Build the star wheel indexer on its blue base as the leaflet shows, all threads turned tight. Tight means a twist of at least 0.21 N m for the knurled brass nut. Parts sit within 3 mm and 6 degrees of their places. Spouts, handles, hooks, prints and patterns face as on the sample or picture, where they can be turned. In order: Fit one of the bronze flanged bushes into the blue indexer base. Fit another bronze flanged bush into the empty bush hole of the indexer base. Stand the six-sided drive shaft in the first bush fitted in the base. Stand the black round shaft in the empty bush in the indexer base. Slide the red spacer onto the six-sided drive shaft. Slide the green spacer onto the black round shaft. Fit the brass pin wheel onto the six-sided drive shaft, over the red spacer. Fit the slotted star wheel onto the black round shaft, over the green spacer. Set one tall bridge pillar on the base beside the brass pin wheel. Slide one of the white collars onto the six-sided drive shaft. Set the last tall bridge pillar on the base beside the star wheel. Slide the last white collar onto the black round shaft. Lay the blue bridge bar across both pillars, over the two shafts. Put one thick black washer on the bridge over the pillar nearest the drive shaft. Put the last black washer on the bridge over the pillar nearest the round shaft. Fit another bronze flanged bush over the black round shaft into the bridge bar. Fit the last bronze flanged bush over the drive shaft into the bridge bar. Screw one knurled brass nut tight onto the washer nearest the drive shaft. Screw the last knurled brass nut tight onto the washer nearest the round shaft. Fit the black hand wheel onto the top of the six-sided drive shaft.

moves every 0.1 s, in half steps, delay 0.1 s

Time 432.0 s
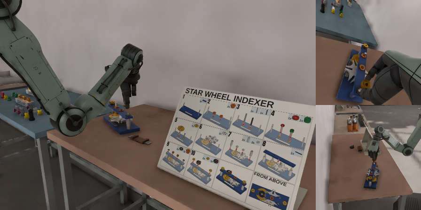C516 R464576527500600500483500598012t519534648i521575650m508554575r487551568e422569452

Rt503512497r500501500
hold
hold
R500510500
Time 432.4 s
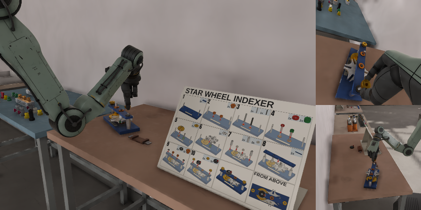C516 R464577527500600500484500599012t520534648i521575650m508554575r487552568e422569451

R500518500
R500522500
R500524500
R498520499
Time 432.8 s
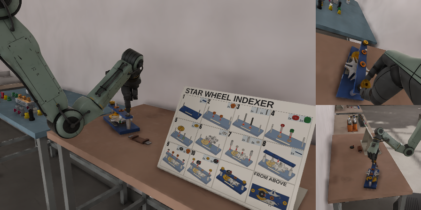C516 R465582527500600500484500599012t520534648i521575650m508554575r487552568e420570450

R498514499
R500506500
hold
hold
R500502500500518500500
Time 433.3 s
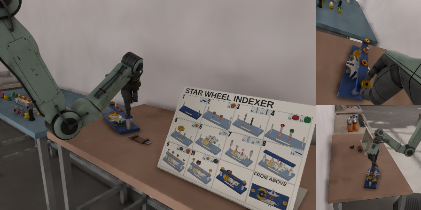C516 R464583527500600500484500599012t520533648i521575650m508554575r487552568e419571449

R500502500500534500500
R500500500500538500500
R500500500500538500500
R502502501498540499500
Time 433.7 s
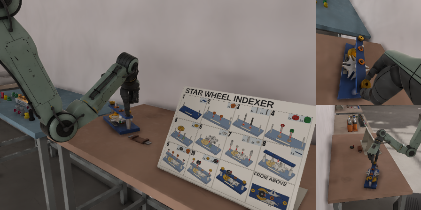C516 R465583527499600500507500600012t520533648i522574650m508554575r487552568e414573446

R502502501498540499500
R500500500500538500500
R500500500501538498500
R501502498501538498500
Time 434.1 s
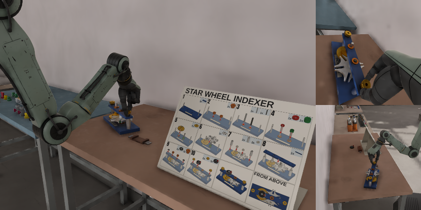C516 R465584527499600500536500593012t520533648i522574650m508554575r487552568e409574444

R501502498500538500500
R500500500500538500500
R500500500498538499500
R500502500498538499500
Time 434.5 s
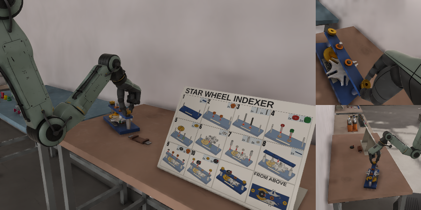C516 R465584527500600501559500581012t520533648i522574650m508554575r487552568e407575444

R500502500500538500500
R501500498500538500500
R501500498500536500500
R500500500498522499500
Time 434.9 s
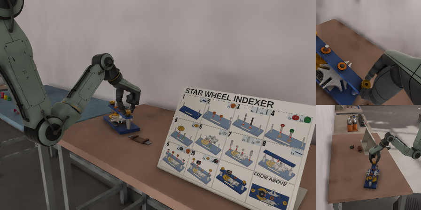C516 R465584526500600501582500557012t520533648i522574650m508554575r487552568e404575445

hold
R500500500500500500500
hold
Rt502510498i500492497
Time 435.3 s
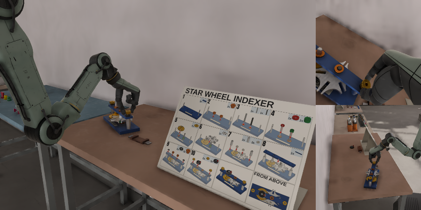C516 R465584526500600500586500552012t520533648i522574650m508554575r487552568e404575446

Rt501503499i500497499
Rt500499500i501500500
Ri501500500
Rt500499500i500501500
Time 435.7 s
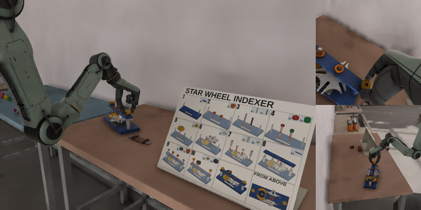C516 R465584526500600500585500552014t520531648i522576650m508554575r487552568e404575446

hold
Rt500498500i499502500
hold
Ri500501500
Rt500500501i499503500m500499506r500498505
Rt500501500m500499505r500499506
Rt500502500m500499505r500499506
Rm500497506r500499506
